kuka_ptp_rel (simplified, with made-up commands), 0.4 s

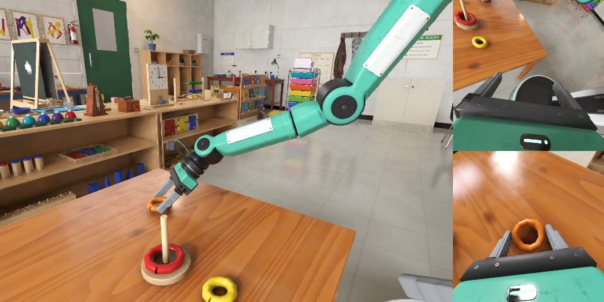R joints 22 16 15 43 51 -35 120, 686 -473 558, 71 12 -70, 16 -99 -1, 72. L joints -10 9 -10 114 59 -93 122, 357 65 752, -10 -79 -60, -96 -9 26, 110. Torso joints 652. Camera 636 231 931, -19 -94 -30, -98 19 3

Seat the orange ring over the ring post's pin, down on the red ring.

R: PTP_REL {A1 -5.96, A2 -2.00, A3 -1.33, A4 18.39, A5 -8.83, A6 -8.56, A7 12.10}
R: GRIP(58.8)
L: PTP_REL {A1 0.03, A2 -0.01, A3 -0.01, A4 -0.05, A5 -0.01, A6 0.00, A7 0.00}
